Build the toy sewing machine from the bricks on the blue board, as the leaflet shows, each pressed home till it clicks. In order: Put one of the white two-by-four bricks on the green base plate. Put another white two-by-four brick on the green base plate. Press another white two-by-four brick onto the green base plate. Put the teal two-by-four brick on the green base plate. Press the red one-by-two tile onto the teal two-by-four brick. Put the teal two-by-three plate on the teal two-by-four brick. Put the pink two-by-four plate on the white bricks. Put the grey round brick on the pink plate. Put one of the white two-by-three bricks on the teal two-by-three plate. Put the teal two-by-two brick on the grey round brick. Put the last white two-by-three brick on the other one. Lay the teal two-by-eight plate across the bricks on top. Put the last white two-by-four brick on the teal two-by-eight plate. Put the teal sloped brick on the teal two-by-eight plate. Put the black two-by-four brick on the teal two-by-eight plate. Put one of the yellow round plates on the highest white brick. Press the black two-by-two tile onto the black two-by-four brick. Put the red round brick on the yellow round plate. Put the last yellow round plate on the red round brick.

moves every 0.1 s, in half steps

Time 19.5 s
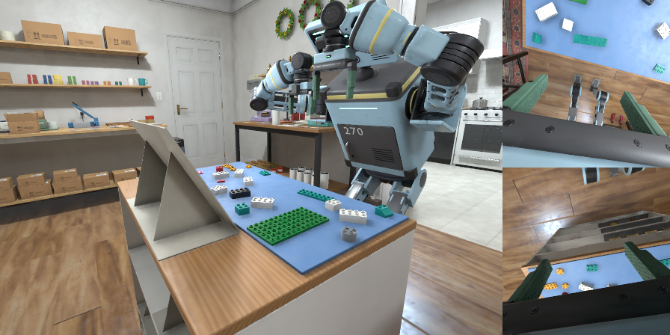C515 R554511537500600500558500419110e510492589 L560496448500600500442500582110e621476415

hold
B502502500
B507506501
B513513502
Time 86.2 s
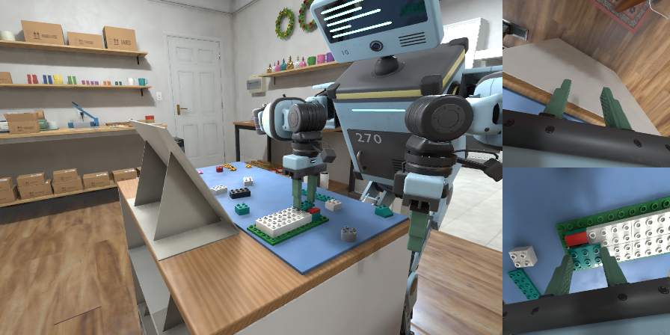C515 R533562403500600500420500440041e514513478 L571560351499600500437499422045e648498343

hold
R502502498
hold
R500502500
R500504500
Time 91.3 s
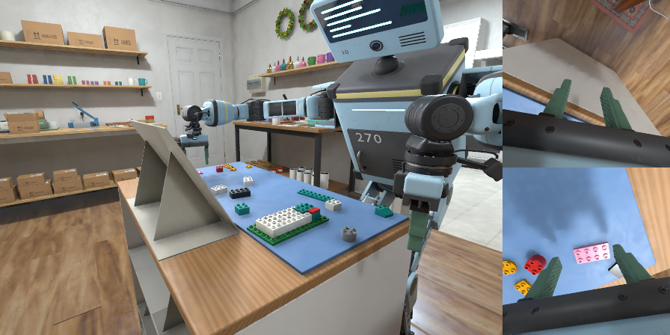C515 R437562519501600500405501470078e505507556 L571560351499600500437499422045e648498343

R477518528
R491516511500500502500
R498510502
hold
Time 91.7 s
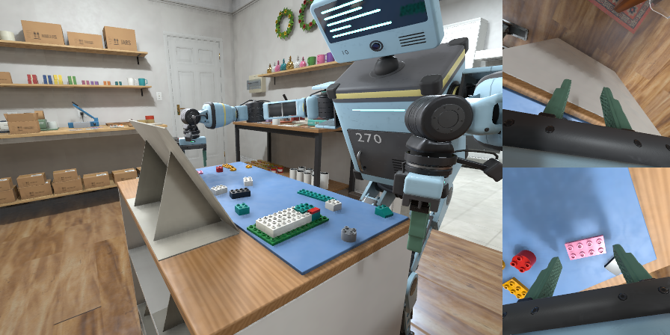C515 R435564521501600500405501470078e504508555 L571560351499600500437499422045e648498343

hold
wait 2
R502512498
R502524496
R502528498
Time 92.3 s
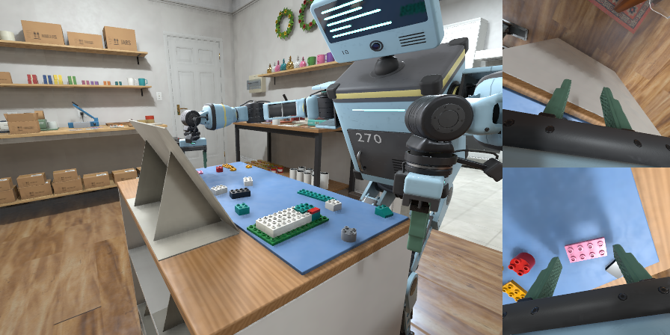C515 R436567521501600500405501470078e504509555 L571560351499600500437499422045e648498343

R500524500
R500518500
R500512498
hold
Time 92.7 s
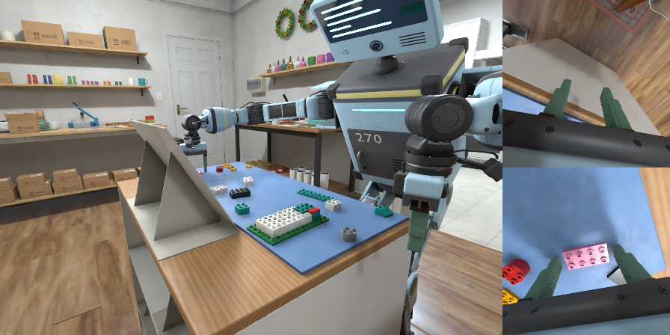C515 R436571521501600500405501470078e504511555 L571560351499600500437499422045e648498343

R500502500
R500500500500498500460
R500500500500500500460
R500500500500500500460
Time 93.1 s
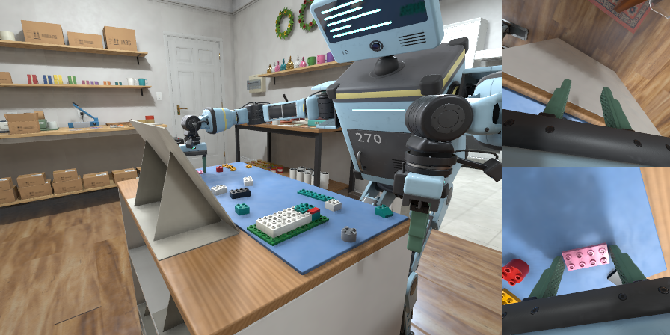C515 R436571521501600500405501470063e504511555 L571560351499600500437499422045e648498343

R500500500500500500460
R500498500500500500490
R500488500500500500490
R503476494500502500490
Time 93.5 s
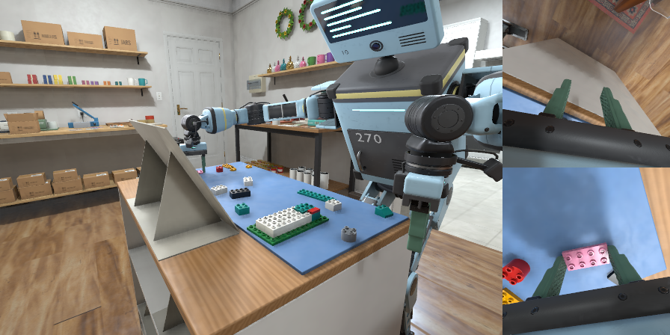C515 R436570521501600500405501470063e504510555 L571560351499600500437499422045e648498343

R517466472500508500500
R531464447500514500500
R545476425500518500500
R554490412500522500500
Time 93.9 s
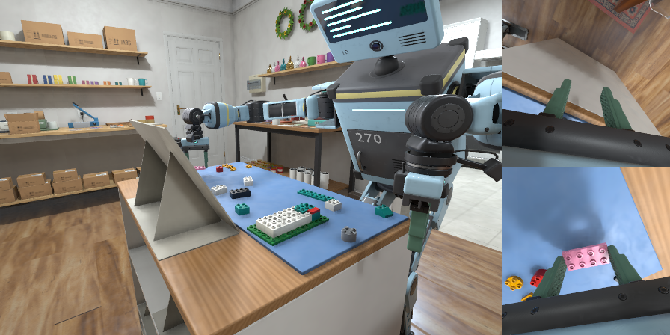C515 R442563510500600500402500479063e504509555 L571560351499600500437499422045e648498343

R555496408500526500500
R555494408500526500500
R555494408498526500500
R555496408498526500500e488500463
